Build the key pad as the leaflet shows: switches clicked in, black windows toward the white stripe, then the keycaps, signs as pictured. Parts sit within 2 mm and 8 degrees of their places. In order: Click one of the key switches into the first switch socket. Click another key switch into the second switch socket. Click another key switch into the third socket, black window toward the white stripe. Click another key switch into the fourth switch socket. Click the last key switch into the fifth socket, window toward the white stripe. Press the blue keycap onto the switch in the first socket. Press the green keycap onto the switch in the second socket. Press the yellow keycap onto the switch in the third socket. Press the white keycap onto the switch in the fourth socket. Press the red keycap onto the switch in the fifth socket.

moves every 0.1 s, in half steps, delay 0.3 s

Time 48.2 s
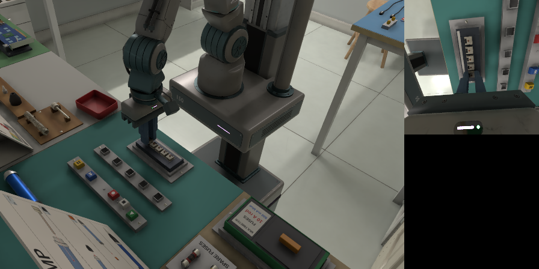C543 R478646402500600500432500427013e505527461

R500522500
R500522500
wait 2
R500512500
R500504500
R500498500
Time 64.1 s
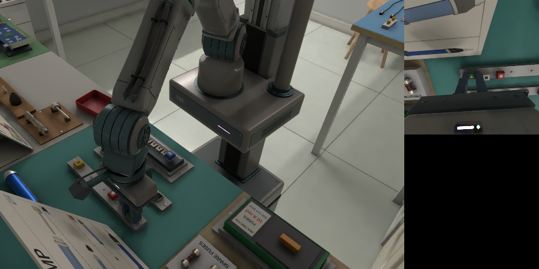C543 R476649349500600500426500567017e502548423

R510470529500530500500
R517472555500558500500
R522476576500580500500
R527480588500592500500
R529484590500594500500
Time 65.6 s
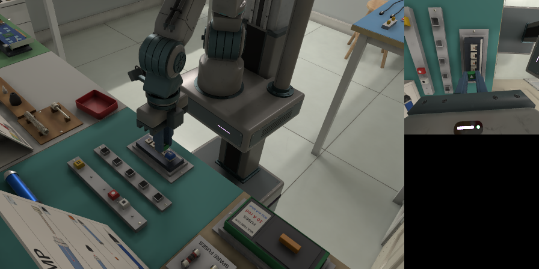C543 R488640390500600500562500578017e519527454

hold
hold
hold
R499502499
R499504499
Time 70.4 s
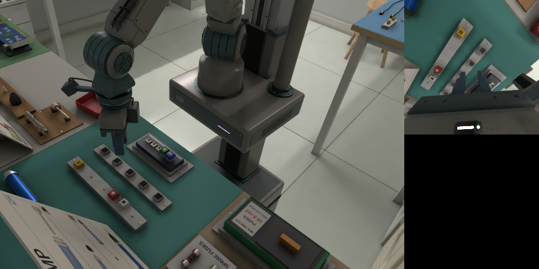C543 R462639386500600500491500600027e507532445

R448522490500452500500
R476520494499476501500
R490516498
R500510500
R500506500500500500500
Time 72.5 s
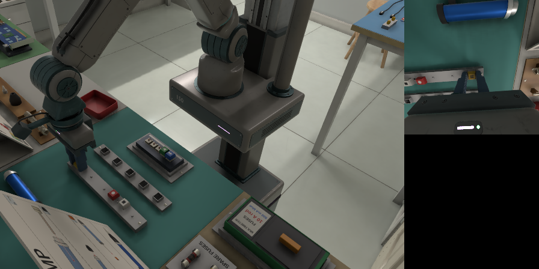C543 R440650382500600500427500568021e489542437

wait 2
R500498500500500500490
hold
R500494500
R500490500
R500484500
R501480501500502500500
R514474506500514500500
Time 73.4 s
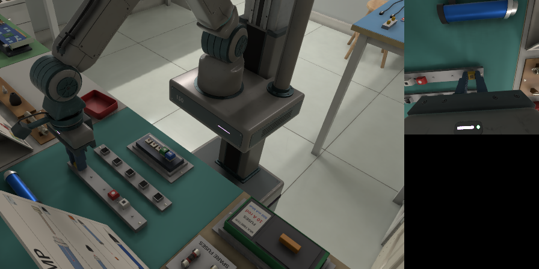C543 R440649382500600500427500568017e489542437

R531470510500530500500
R560472516500558500500
R581476522500580500500
R593480527500592500500
R593484527500594500500
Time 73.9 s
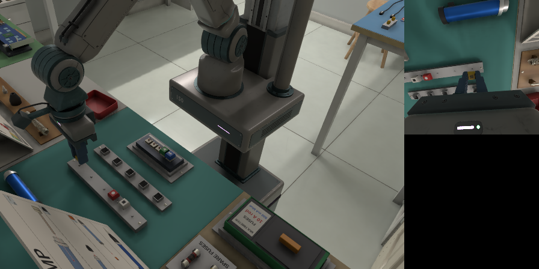C543 R443644383500600500434500575017e493539440

R592490528501594499500
R592494528500594497500
R592498528499594499500
R590502527500590500500
R572508521501572499500
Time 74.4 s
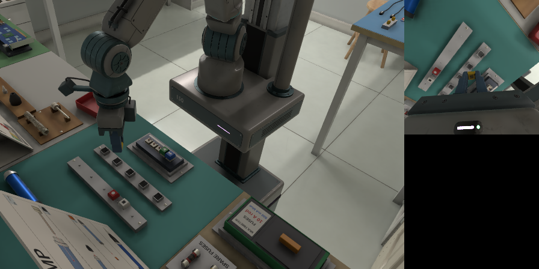C543 R462639388499600500495500600017e509530447

R547510514500550500500
R522512507500526500500
R507510502
R500508500
R499506501
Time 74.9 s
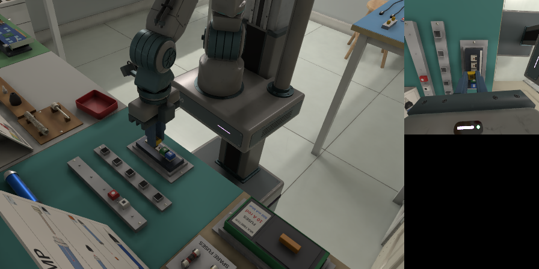C543 R484640395500600500565500576017e518526455

hold
hold
hold
R500502500
R500504500
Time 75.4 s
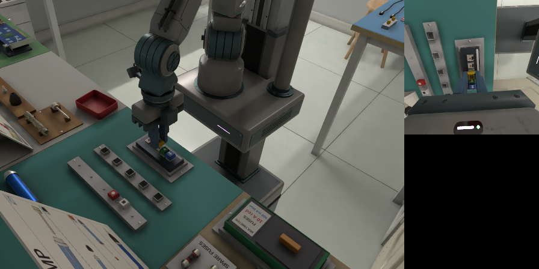C543 R485642395500600500568500573017e519527454

R500510500
R500512500
R499514499
R500510500
R500512500
R500514500
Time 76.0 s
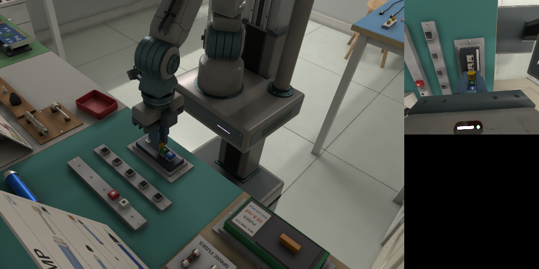C543 R485644395500600500568500573017e518527453

R500518500
R500520500
R500520500
hold
hold
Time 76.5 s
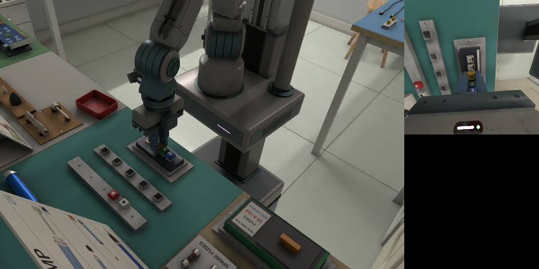C543 R485645395500600500568500573017e518527452

R500512500
R500504500
R500498500
R500494500
hold
R500494500
hold
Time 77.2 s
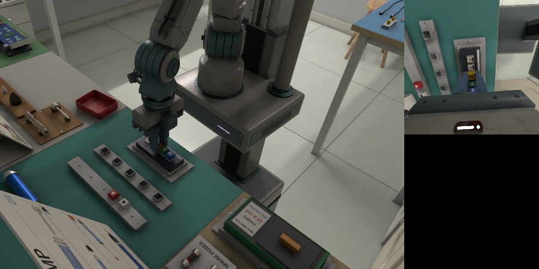C543 R485645395500600500568500573017e518527452

hold
hold
R500502500
R500506500500500500510
R500506500500500500507
hold
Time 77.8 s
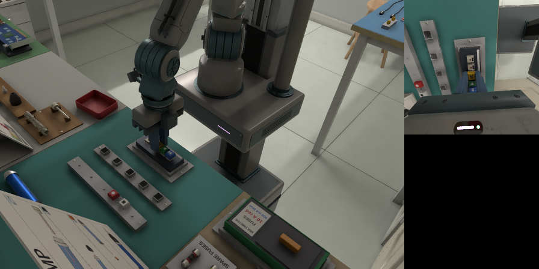C543 R485644395500600500568500573017e518527452

hold
hold
hold
hold
hold
hold
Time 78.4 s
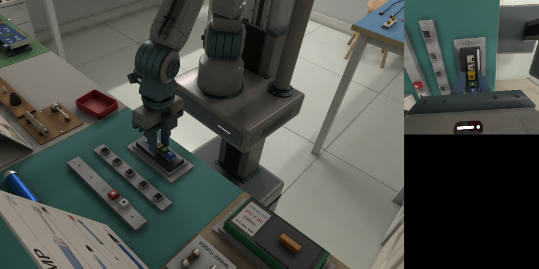C543 R485645395500600500568500573026e518527452

R500494500
R500490500
R500484500
R499482499500502500503
R494478487
R488478468500500500500
R477484438
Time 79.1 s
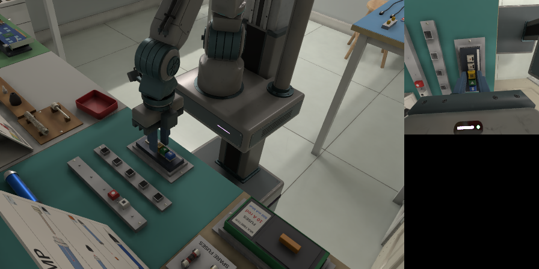C543 R485644395500600500568500573024e518527453

R467490412
R461498398
R459502397
R461508398
R463514401
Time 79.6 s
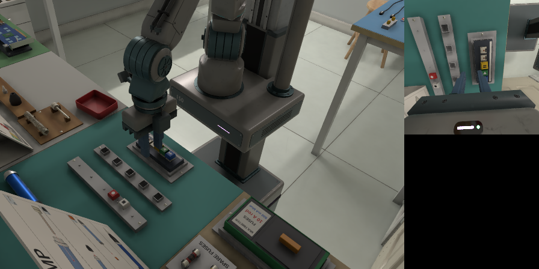C543 R481639384500600500568500573027e517530446

R471522422
R480526448
R490522477
R498516491
R499508499
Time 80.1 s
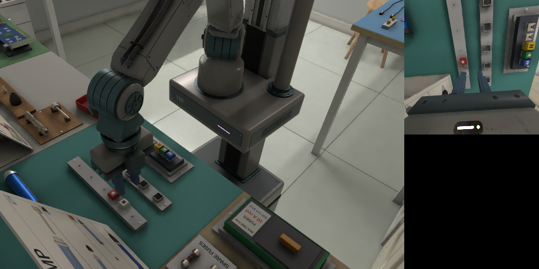C543 R471642359500600501568499573027e511542427

R500504500
R500502500
hold
hold
R500508500
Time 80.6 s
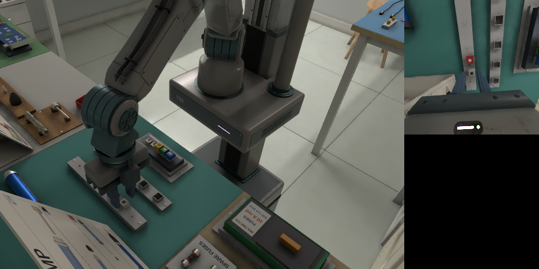C543 R470646356500600500568500573027e510545423

R500514500
R500518500
R499516501
R499512501
R500508500
hold
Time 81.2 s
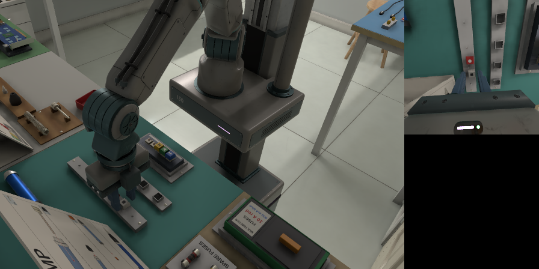C543 R470648356500600500568500573027e510546422

hold
R500498500500500500494
hold
R499500501500500500494
R499500501
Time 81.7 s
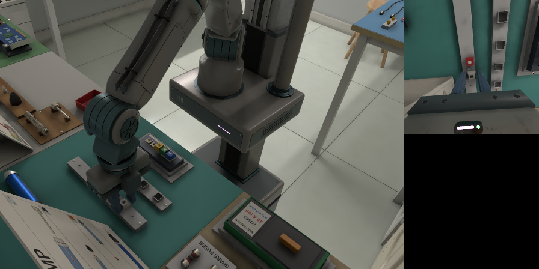C543 R470650356500600500568500573027e510547422

R500500500500500500494
R500500500
hold
hold
R500498500500500500490
